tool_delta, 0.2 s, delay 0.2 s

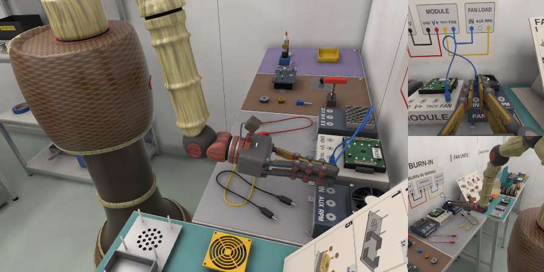R 211 435 446, 94 14 -32, -32 -1 -95, 11. Base. Camera 541, -6 58 81, 99 10 0

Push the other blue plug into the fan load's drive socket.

R495499499500500500495 B500500500
